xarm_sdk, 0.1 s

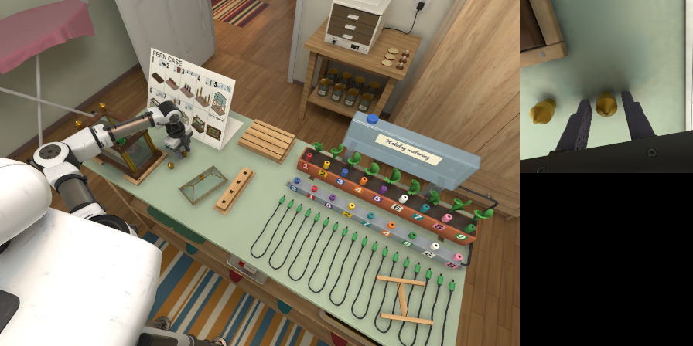R 737 127 24, 0 0 -100, 97 -23 0, 38. Base. Camera 155 -369 916, 54 15 -83, 29 -96 1
arm.set_servo_cartesian([736.6, 126.6, 24.2, -179.9, -0.1, 76.9])
arm.set_gripper_position(290)
base.move(0.0, 0.0, 0.0)

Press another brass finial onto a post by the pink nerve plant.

arm.set_servo_cartesian([736.5, 126.6, 24.3, -179.8, 0.0, 77.0])
arm.set_gripper_position(0)
base.move(0.0, -0.2, 0.0)
